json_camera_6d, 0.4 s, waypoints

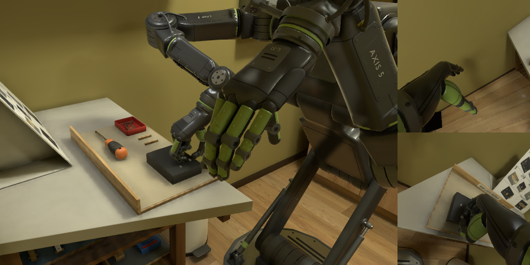R -27 74 838, -2 89 45, -90 19 -40, 4, tips 18 33 106, 18 60 108, 6 45 63, -10 42 56, -22 41 51. L 60 21 424, -2 90 45, 80 -26 55, 96, tips 15 12 123, 21 -106 124, 4 -106 125, -13 -107 122, -28 -104 102. Base. Camera 470, 2 -90 -44
{"right": {"position": [-0.027, 0.074, 0.838], "rotation": [0.444, 0.410, -0.797, -0.896, 0.186, -0.404], "gripper": 0.004, "thumb": [0.018, 0.033, 0.106], "index": [0.018, 0.060, 0.108], "middle": [0.006, 0.045, 0.063], "ring": [-0.010, 0.042, 0.056], "little": [-0.022, 0.041, 0.051]}, "left": {"position": [0.060, 0.021, 0.424], "rotation": [-0.603, -0.366, 0.709, 0.797, -0.255, 0.547], "gripper": 0.096, "thumb": [0.015, 0.012, 0.123], "index": [0.021, -0.106, 0.124], "middle": [0.004, -0.106, 0.125], "ring": [-0.013, -0.107, 0.122], "little": [-0.028, -0.104, 0.102]}, "base": [0.000, 0.000, 0.000]}

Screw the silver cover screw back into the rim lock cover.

{"right": {"position": [-0.029, 0.074, 0.836], "rotation": [0.875, 0.232, -0.426, -0.484, 0.379, -0.789], "gripper": 0.004, "thumb": [0.018, 0.033, 0.106], "index": [0.017, 0.061, 0.108], "middle": [0.006, 0.045, 0.063], "ring": [-0.010, 0.043, 0.056], "little": [-0.022, 0.041, 0.052]}, "left": {"position": [0.060, 0.021, 0.424], "rotation": [-0.603, -0.364, 0.710, 0.797, -0.255, 0.547], "gripper": 0.096, "thumb": [0.015, 0.012, 0.123], "index": [0.021, -0.106, 0.124], "middle": [0.004, -0.106, 0.125], "ring": [-0.013, -0.107, 0.122], "little": [-0.028, -0.104, 0.102]}, "base": [0.000, 0.000, 0.000]}
